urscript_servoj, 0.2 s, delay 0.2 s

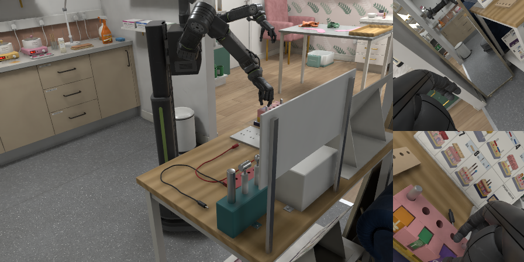R joints -16 128 -13 129 54 -56 112, 407 -446 955, -5 -12 -99, 69 -73 5, 12, tips 12 22 105, 13 57 105, 5 36 62, -8 34 55, -18 33 50. L joints 100 66 -83 103 101 -68 -6, 522 249 1090, 0 0 -100, -72 70 0, 77, tips 13 5 105, 20 -84 106, 5 -84 106, -8 -34 55, -18 -33 50. Torso joints 700. Base. Camera 180 -1822 1495, -5 90 -43, 100 3 -6
servoj([-0.2749, 2.2328, -0.2254, 2.2520, 0.9468, -0.9855, 1.9572]) # right
rq_move(216) # right
set_thumb([0.012, 0.022, 0.105]) # right
set_index([0.013, 0.057, 0.105]) # right
set_middle([0.005, 0.036, 0.062]) # right
set_ring([-0.008, 0.034, 0.055]) # right
set_little([-0.018, 0.033, 0.050]) # right
servoj([1.7397, 1.1455, -1.4442, 1.7953, 1.7657, -1.1808, -0.1025]) # left
rq_move(13) # left
set_thumb([0.013, 0.005, 0.105]) # left
set_index([0.020, -0.084, 0.106]) # left
set_middle([0.005, -0.084, 0.106]) # left
set_ring([-0.008, -0.034, 0.055]) # left
set_little([-0.018, -0.033, 0.050]) # left
set_torso([0.700])
set_base([0.000, 0.000, 0.0000])

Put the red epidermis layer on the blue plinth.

servoj([-0.1998, 2.2706, -0.2413, 2.2556, 1.0307, -0.9713, 1.8931]) # right
rq_move(215) # right
set_index([0.012, 0.056, 0.105]) # right
set_middle([0.005, 0.037, 0.062]) # right
servoj([1.7396, 1.1445, -1.4444, 1.7944, 1.7655, -1.1808, -0.1024]) # left
set_thumb([0.013, 0.006, 0.105]) # left
set_little([-0.018, -0.033, 0.049]) # left
